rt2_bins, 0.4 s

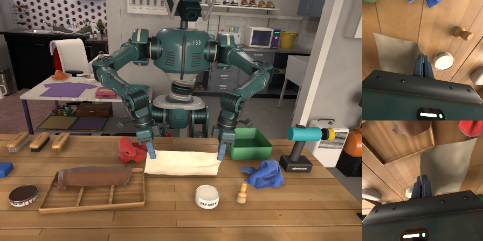R 600 -111 110, 6 25 -97, -100 0 -6, 2. L 597 132 110, 5 -7 -100, 100 -1 5, 2. Base. Camera 1352 -60 604, -90 5 -43, 3 100 6

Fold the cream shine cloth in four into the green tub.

0 124 128 127 128 124 128 253 124 128 127 128 124 128 255 128 128 128
